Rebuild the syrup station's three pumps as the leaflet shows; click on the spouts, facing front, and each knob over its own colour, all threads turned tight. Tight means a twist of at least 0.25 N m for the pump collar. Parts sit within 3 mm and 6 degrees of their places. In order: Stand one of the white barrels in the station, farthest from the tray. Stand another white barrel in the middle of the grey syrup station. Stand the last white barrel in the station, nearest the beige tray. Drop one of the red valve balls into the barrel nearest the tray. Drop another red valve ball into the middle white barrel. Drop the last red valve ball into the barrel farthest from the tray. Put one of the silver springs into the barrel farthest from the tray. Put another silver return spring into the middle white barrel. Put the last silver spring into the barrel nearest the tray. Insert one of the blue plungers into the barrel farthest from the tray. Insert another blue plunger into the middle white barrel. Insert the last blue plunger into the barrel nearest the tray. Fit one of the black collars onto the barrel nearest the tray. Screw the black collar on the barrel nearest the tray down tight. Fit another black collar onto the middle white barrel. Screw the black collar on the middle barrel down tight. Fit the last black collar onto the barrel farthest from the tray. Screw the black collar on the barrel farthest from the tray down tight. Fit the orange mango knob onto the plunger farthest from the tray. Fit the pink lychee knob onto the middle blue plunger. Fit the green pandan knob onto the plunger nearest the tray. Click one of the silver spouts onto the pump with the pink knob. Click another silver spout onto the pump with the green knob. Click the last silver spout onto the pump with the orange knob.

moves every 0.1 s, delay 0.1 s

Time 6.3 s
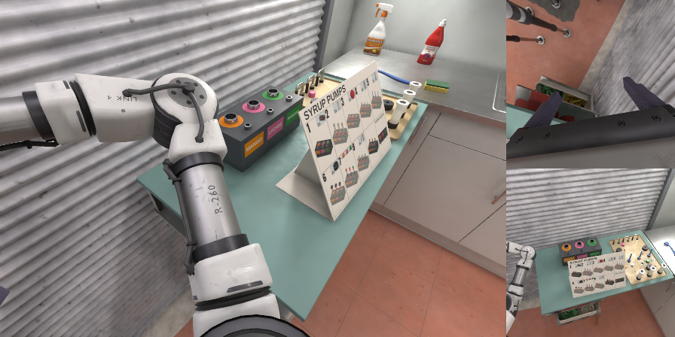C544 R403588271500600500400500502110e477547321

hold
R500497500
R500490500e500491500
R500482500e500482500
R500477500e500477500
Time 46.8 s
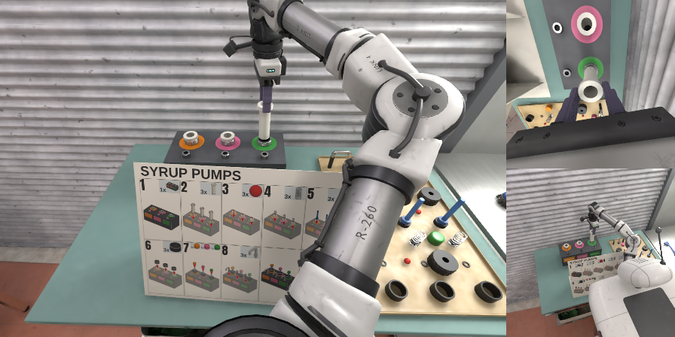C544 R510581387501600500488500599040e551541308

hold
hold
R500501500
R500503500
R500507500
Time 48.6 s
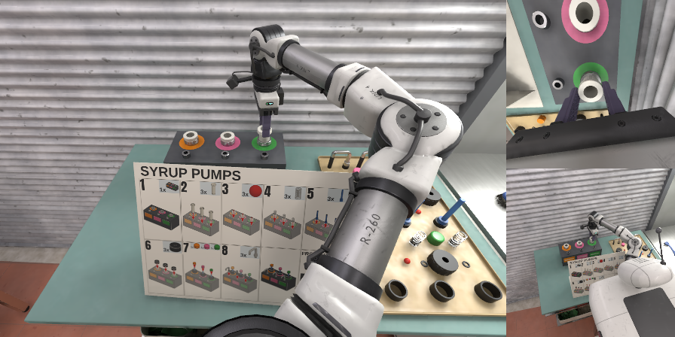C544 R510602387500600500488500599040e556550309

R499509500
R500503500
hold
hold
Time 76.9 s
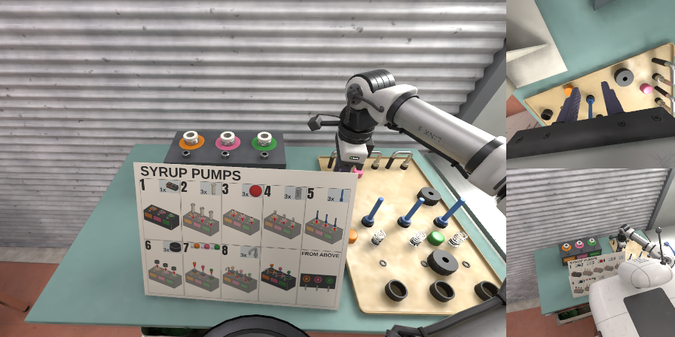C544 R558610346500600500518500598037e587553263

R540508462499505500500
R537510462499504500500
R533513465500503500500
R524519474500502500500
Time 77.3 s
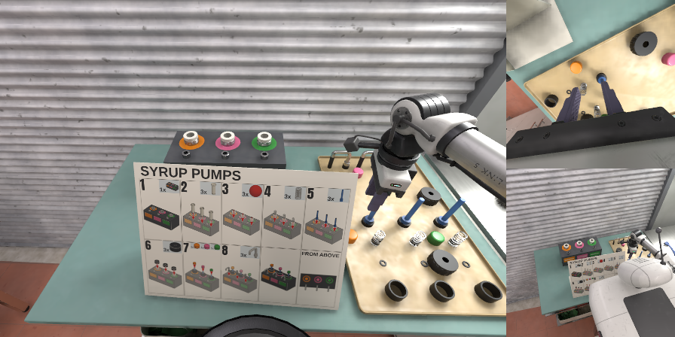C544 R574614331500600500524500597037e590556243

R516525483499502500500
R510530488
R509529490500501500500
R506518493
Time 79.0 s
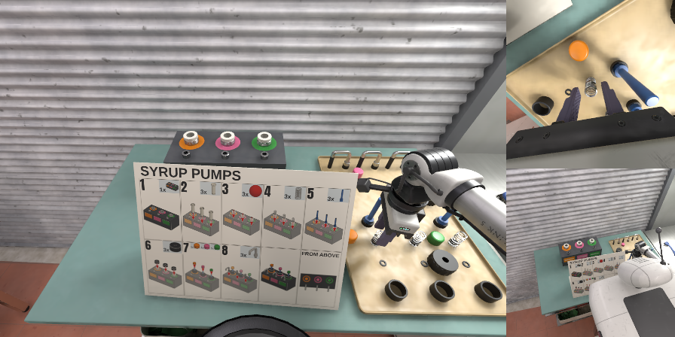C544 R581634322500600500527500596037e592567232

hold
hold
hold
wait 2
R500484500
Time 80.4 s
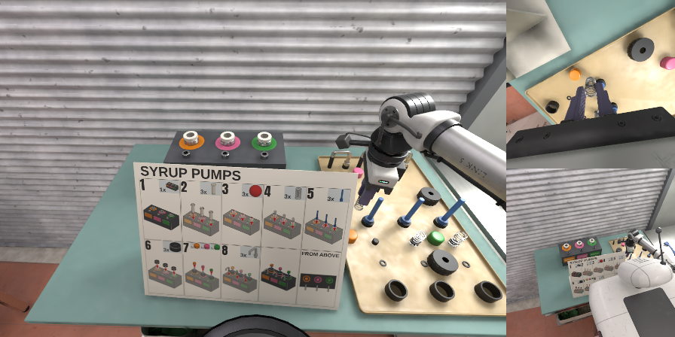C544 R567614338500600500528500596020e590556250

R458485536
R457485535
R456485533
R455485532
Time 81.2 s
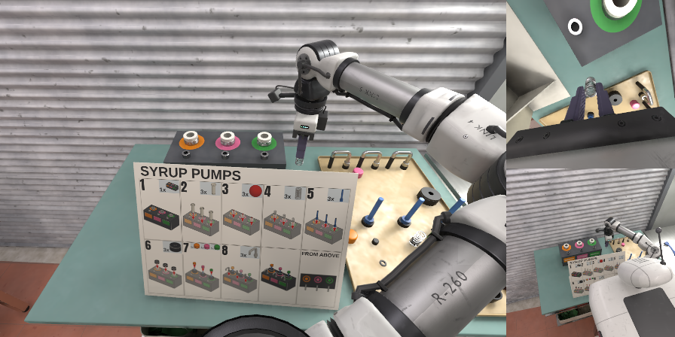C544 R531601365500600500528500596020e575548286

R466491517
R462493518
R454493520
R448493521
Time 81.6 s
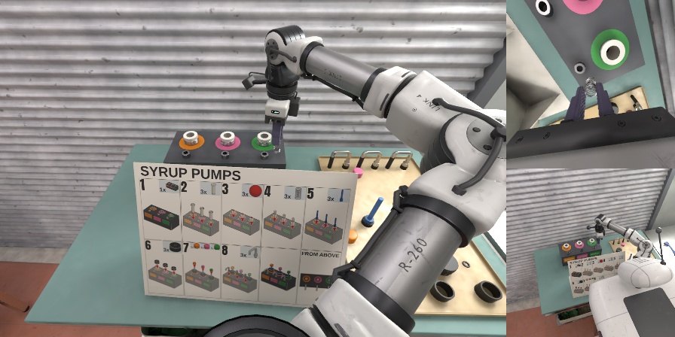C544 R516597373500600500528500596020e566546297

R447493520
R446494518
R446496516501499500500
R445498514
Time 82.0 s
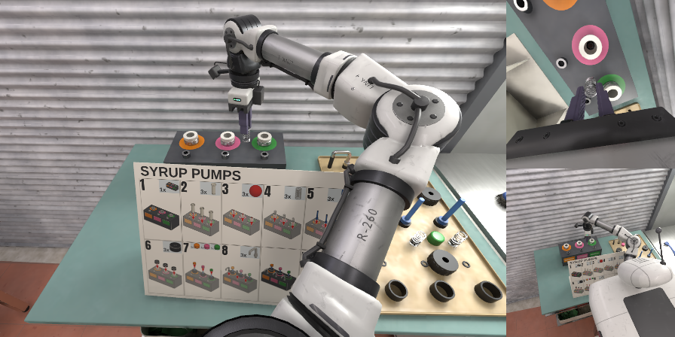C544 R494595381500600499528501596020e550545310

R445498512
R444499510
R445499509
R451500507
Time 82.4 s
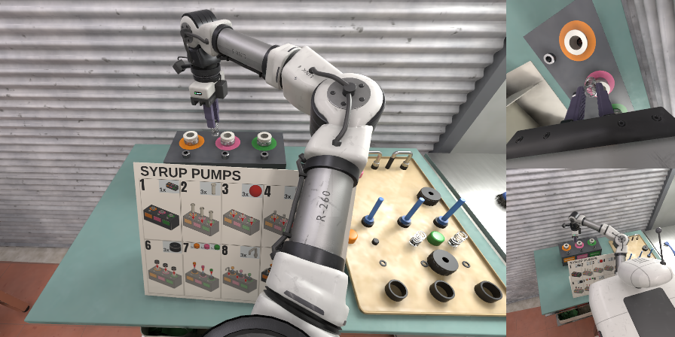C544 R472594386501600500527500596020e533546320

R461500505
R479500502
R493500501
hold
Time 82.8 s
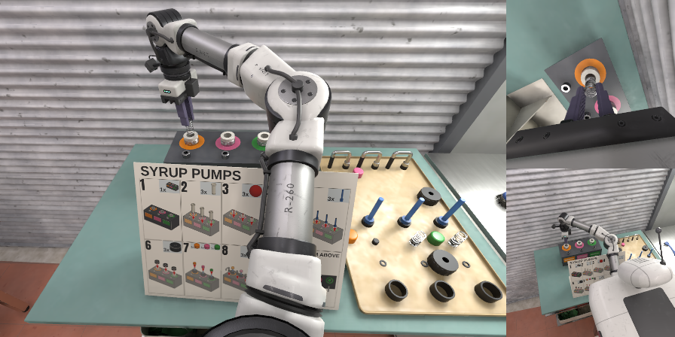C544 R456594388501600500527500596020e519547324

hold
hold
R500502500
R500505499
R501508500
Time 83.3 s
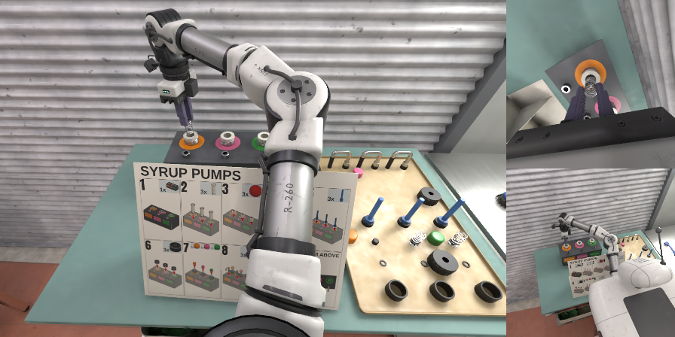C544 R456594388500600500527500596020e519547324

R500510500
R500507500
hold
hold
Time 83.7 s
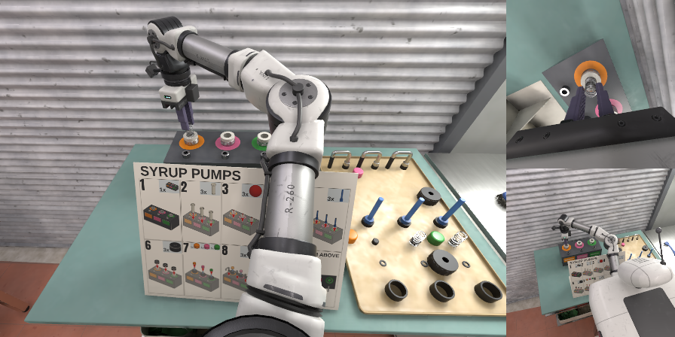C544 R456598388501600500527500596020e520549325

hold
R500508500
R500516500
R500518500
R500514500500500501512
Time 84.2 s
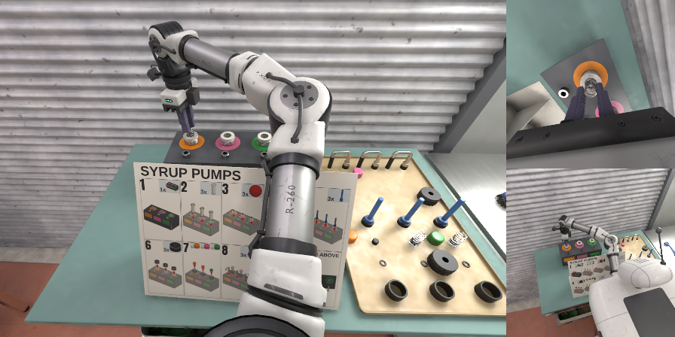C544 R456601388501600500527500596020e521550325

R500508500
hold
hold
hold
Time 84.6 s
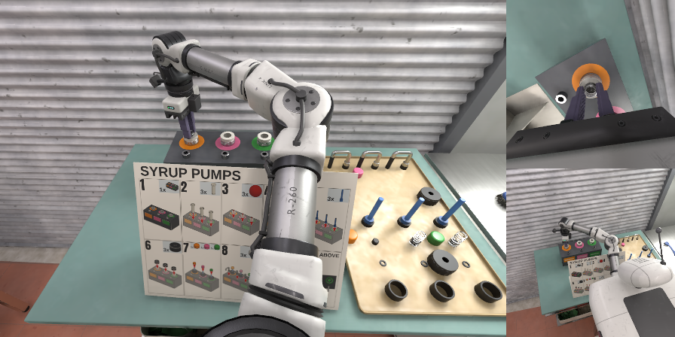C544 R456604388500600500527500596020e521552325

hold
hold
hold
R507491497
R515483493
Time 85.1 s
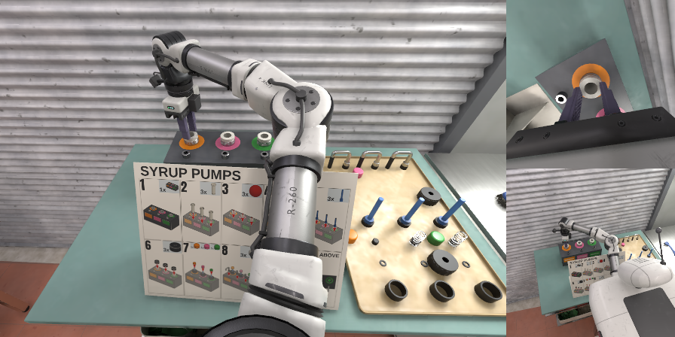C544 R456604388500600500527500596032e522552325

R531487487
R543498481500500500506
R552505478
R554505476
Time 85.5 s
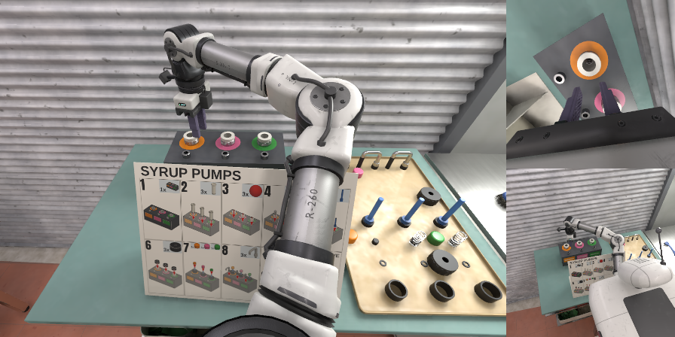C544 R467600383500600501527499596032e533548321

R554506475499500499500e549503474
R554506476e548511473
R555506477e546511470
R555506476
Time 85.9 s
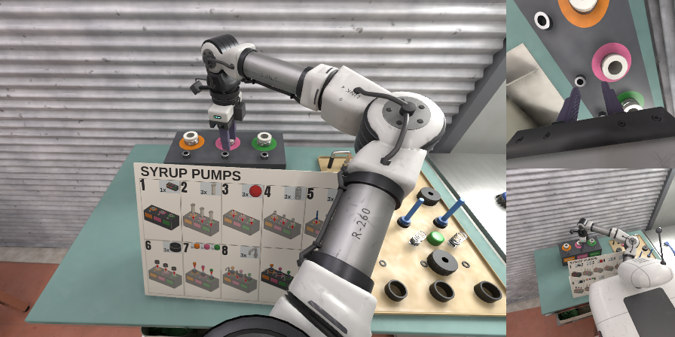C544 R489603373500600501527499596038e554549310

R554505476
R553506476
R554506477
R554506476
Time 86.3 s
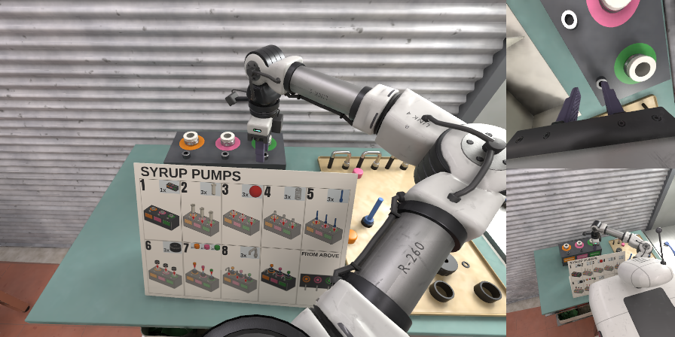C544 R511605363500600501527499596038e571552295

R554505476
R554505476
R554506476
R554506476
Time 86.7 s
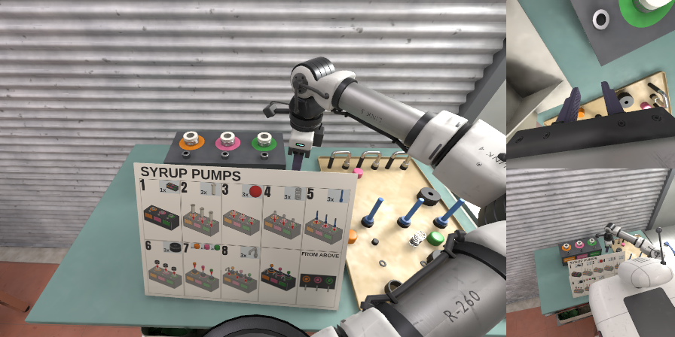C544 R533607354500600500527500596038e582555277

R554505476e513499457
R554505476
R554505476
R553506476
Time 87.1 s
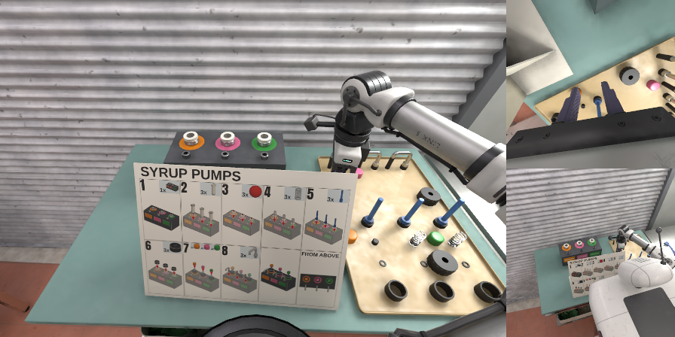C544 R555609344500600500527500596038e589556259

R553507477
R553510477
R552514477
R551518477
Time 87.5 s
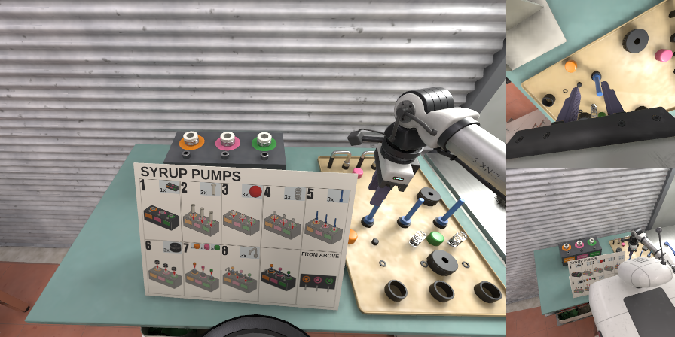C544 R577612334500600500527500596038e591560245

R550523478
R547526479
R540526482
R531521486
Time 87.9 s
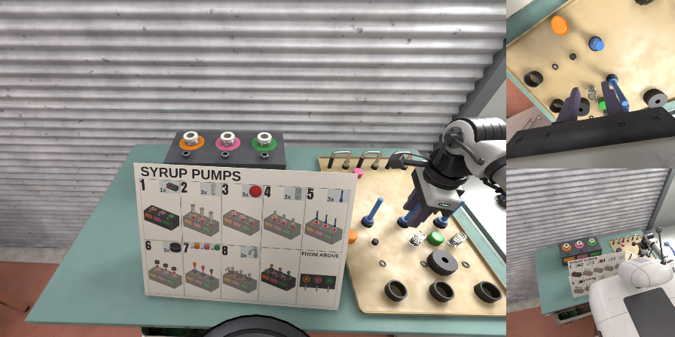C544 R598622325500600500527500596038e592566235

R518513493
hold
R500500500
hold
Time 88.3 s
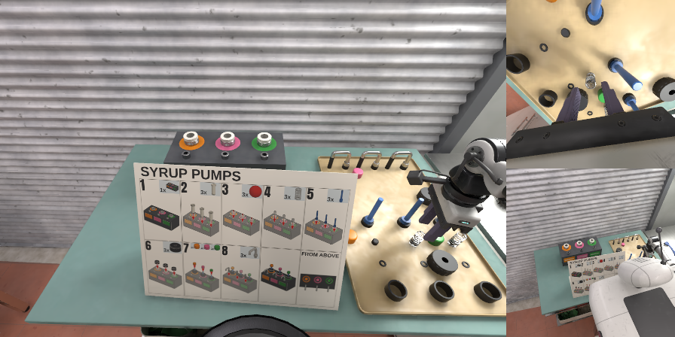C544 R606628322500600500527500596038e592570232

hold
hold
R500507501
R500514501
R500517500
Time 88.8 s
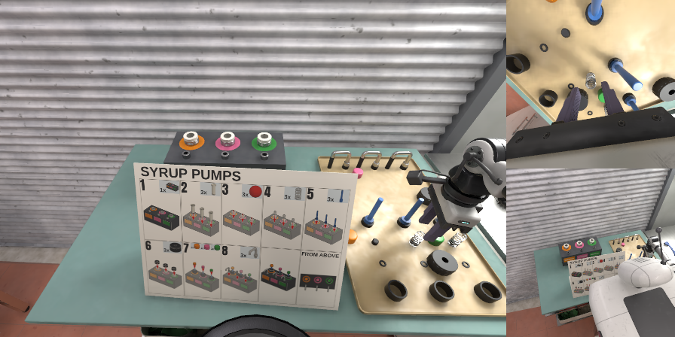C544 R606628322500600500527500596038e593570232

R500513500
R499508500
hold
hold
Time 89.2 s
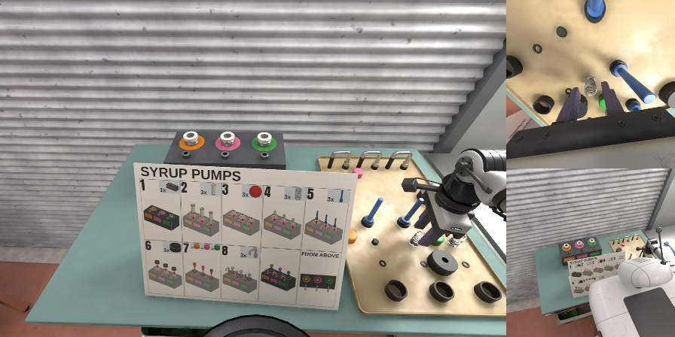C544 R606634322500600500527500596038e593572232

R500500500500500500462
hold
R501501500
hold
hold
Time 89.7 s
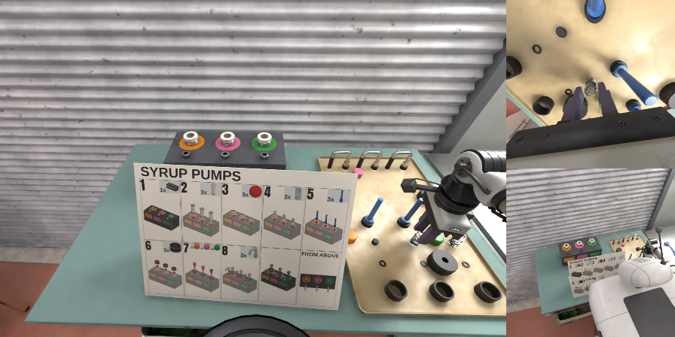C544 R606634322500600500527500596021e593572232

hold
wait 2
R499483500
R497466501
R488455506
